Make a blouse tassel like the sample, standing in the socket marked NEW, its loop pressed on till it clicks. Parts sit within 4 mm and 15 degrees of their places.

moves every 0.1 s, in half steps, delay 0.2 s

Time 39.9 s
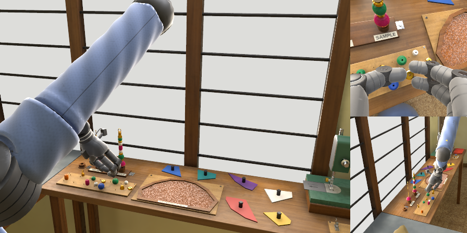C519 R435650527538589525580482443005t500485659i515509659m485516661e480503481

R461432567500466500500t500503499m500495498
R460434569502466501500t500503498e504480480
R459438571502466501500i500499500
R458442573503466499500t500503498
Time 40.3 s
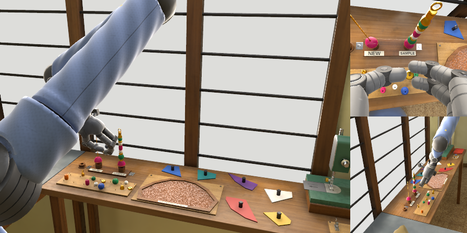C519 R427633543529590533593481469004t500485659i515509659m485516661e481494473

R458452573502466501500
R460464569502468501500m500495497
R467480555502474501500
R474492538502482501500e497510510
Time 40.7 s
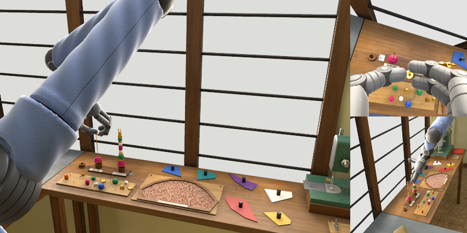C519 R419623558521590539598481490004t500486659i515508659m485516661e480493473

R485498519
Rt500503499
Rt500502499i500501500m500496498
R499498497
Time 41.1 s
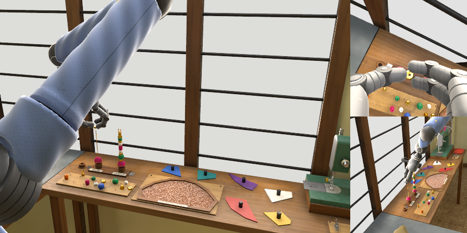C519 R414621567515590542598482503004t500486659i515508659m485516661e479494474

hold
R497498496503500506500
R497498496504500514500
R500498496503500515500
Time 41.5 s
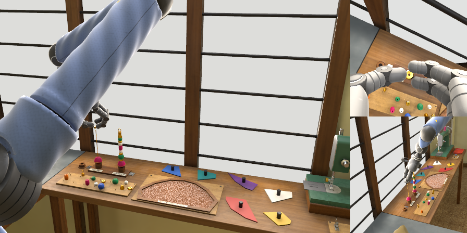C519 R414621567515589542598482503004t500485659i515508659m485516661e479494474

R500500496504500514500
R497508496
R496514498
R496518500
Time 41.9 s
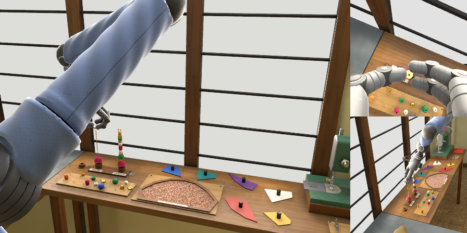C519 R414621567506589545600492503004t500485659i515509659m485516661e488498471

R498524499
R499542497502500501500
R499560497e505536523
R498574499e501542530
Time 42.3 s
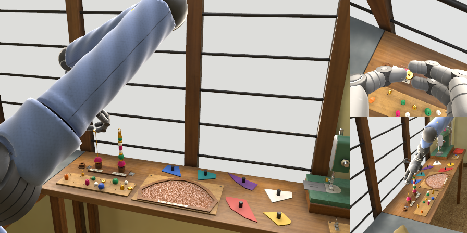C519 R414627567505589545600492503004t500485659i515509659m485516661e489502473

R496578498e501550535
R497578496e502552533
R496570498
R496552498
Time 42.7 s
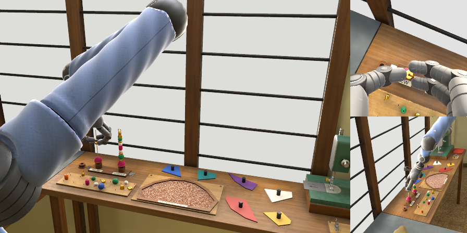C519 R414643566505589545600493503004t500485659i515509659m485516661e489511480

R497532496
R497514496
hold
hold
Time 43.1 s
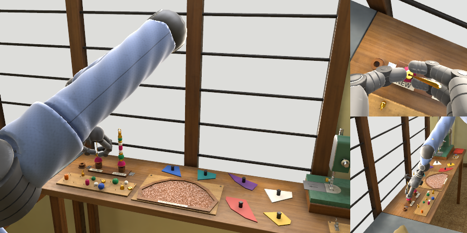C519 R414654566505589546600493503004t500485659i515509659m485516661e489517484

Rt500501499m500497498
Rt500501500m500499500
Rt500499500i500501500m500501500
Rt500498500i500503500m500503500
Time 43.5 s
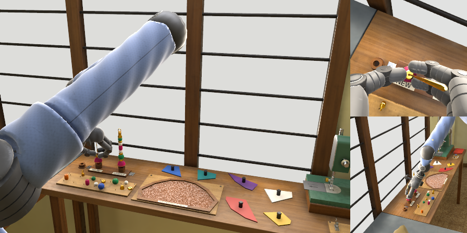C519 R414654566505589546600493503004t500485659i515509659m485516660e489517484

Rt500496500i500504500m500504500
Rt500490500i500513501m500510500
Rt500490500i500514501
Rm500505500
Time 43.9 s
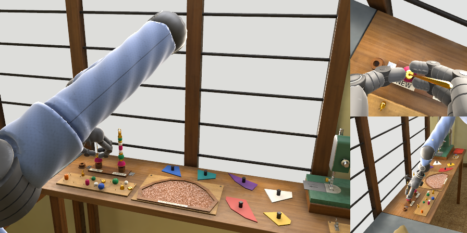C519 R414654566505589546600493503011t500482659i515512659m485519661e489517484

hold
hold
Ri500501500
hold
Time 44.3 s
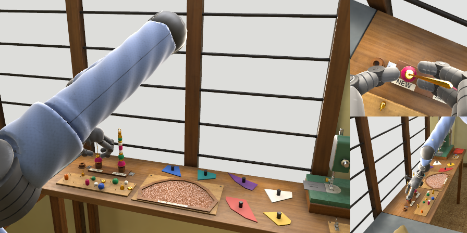C519 R414654566505589546600493503030t500473659i515525660m485526661e489517484

R498496495
R499492477
R502486455501502498500
R508486440501510498500e503480486
R517490436499522497500
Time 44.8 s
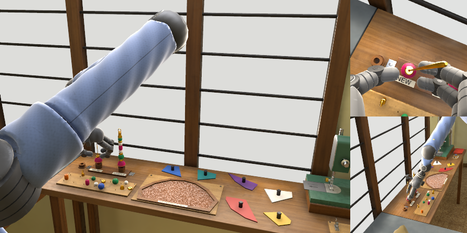C519 R414653562505589546600493502030t500473659i515525660m485526661e490515482

R524498445497530496500
R528502458497536496500
R529504468497540496500
R528506470498540495500
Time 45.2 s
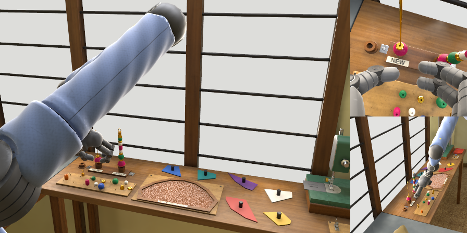C519 R420652550516589544598491482030t500473659i515525660m485526661e487511481

R530506471498540495500e458492522
R529506473497540494500
R530506475497540494500
R530508475497540496500
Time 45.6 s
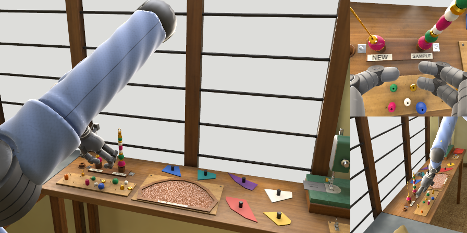C519 R427654544530588536588488455030t500473659i515525660m485526661e479509485

R530508475497540496500
R528506474498540495500
R527506476498540495500
R527506476498538495500e482510515
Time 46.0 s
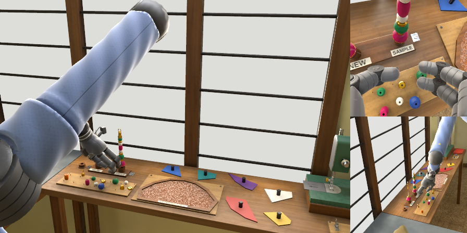C519 R434656538541588524571486431030t500473659i515525660m485526661e475510489

R527506476497536496500e484506512
R522504480497532496500e479496509
R511500488497518496500e483494506
R501498494499506497500e491500504
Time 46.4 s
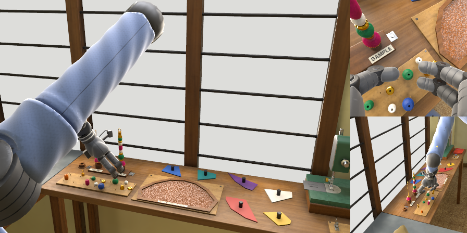C519 R440658533548587512550484415030t500473659i515525660m485526661e471510491

hold
hold
R498510504
R497524505
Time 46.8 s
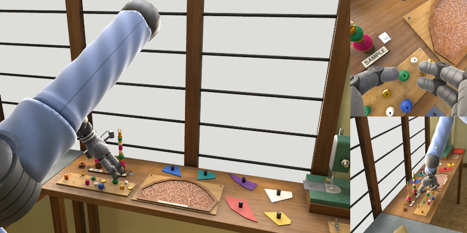C519 R441658532549586510547483414030t500473659i515525660m485526661e470509491

R497532505
R497532501
R499524497
R499514497
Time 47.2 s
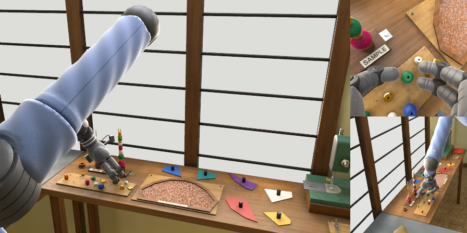C519 R441664534549586510547483414030t500473659i515525660m485526661e469515495

R496506498
R496500498
hold
hold
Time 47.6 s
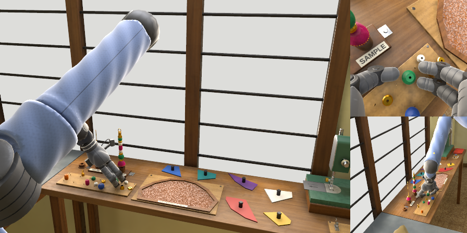C519 R440667533549586510547483414030t500473659i515525660m485526661e469516496

Rt500505500i500495500m500494500
hold
Rt500505500i500495500m500494500
Rt500503500i500495500m500494500
Rt500503500i500495500
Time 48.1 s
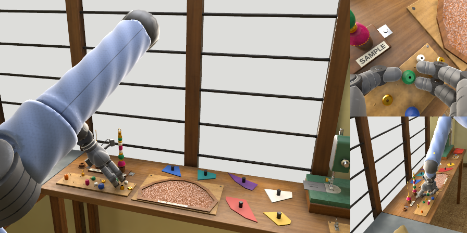C519 R441666533549586510548483414020t500478659i515521660m485520661e469516495

Rt500499499i500500499m500499499
Rt500501498i500500499m500498498
R498500499500500500500
Rt500502499i500498500m500497499
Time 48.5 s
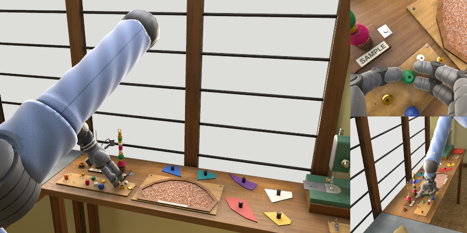C519 R440667533549586510548483414018t500478659i515518659m485519660e469516495

Ri500499500
hold
hold
R498486499500498500500
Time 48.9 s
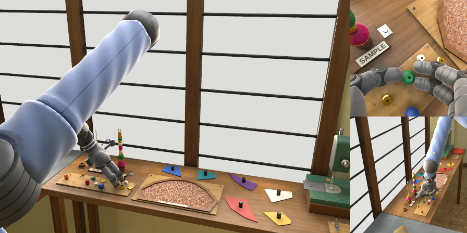C519 R441667533549587510548483414017t500478658i515517659m485519660e469516495

R498468499500494500500
R495448502500486500500e506462476
R486434508500474500500e507450467
R477426517500468500500e509448464
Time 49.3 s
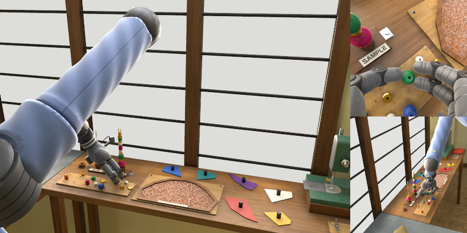C519 R440661534548587512552483416017t500478658i515517659m485519660e470512492

R471428523500466500500e508454465
R467432527500466500500e507458467
R462436532500464500500i500499500m500497499
R456438535500464500500t500502499
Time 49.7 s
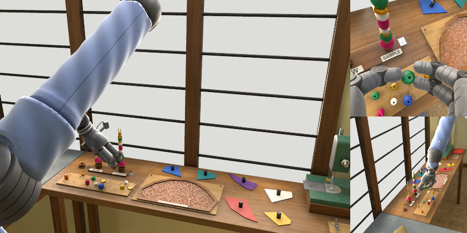C519 R435646539544587524571483432017t500478658i515517659m485519660e471500485

R454438538502466501500t500503499m500496499
R451440539502466501500i500499500
R452444542501464498500e503478479
R454446543501464498500t500503499i500499500e503482481
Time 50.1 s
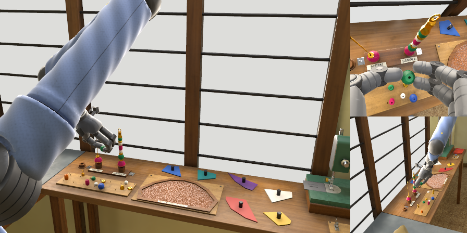C519 R425633548536587534587483453016t500479658i515516659m485518661e471493479

R459450546502466501500m500495498e515488481
R464456549502466501500
R472464551502464501500
R482474549502468501500
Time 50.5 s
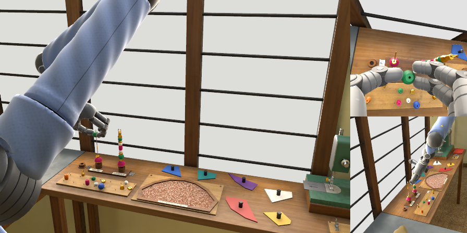C519 R416623558526587542596482477015t500479658i515515659m485518661e472489475

R493488542502476501500
R498496529502484501500
hold
R500496500500498500500t500502499m500496498
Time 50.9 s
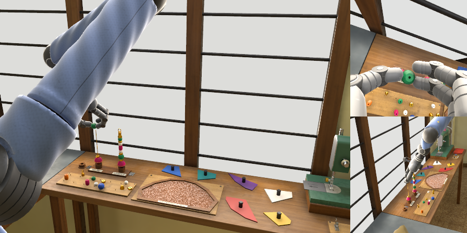C519 R414620568518587547598482495015t500479658i515515659m485518661e476492474

Rt500501500i500501500
R496498498502500501500
hold
R498498499500500500500t500502499
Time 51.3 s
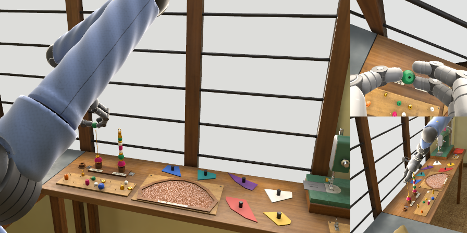C519 R414620568517587547598483496016t500479659i515516659m485518660e477492474

R498498499
R497502496497500496500
R498508495498500495500
R499512497
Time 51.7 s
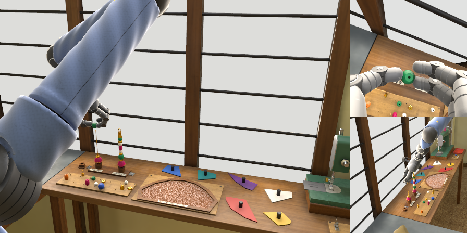C519 R414620568517587547598483496016t500479659i515516659m485518660e477492474

R498516499e497510510
R498518499
R496524498
R496536498
